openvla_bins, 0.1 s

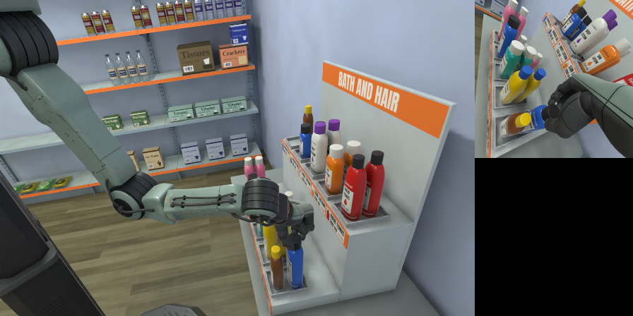R 158 224 688, 23 88 42, 60 -47 65, 28, tips 19 33 148, 31 80 150, 7 79 149, -13 48 73. Base. Camera 748, -12 -86 -50

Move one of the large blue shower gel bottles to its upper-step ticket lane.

127 124 126 128 128 128 29 128 128 128 128 128 128 128 128 128 128 128 128 128 128 128
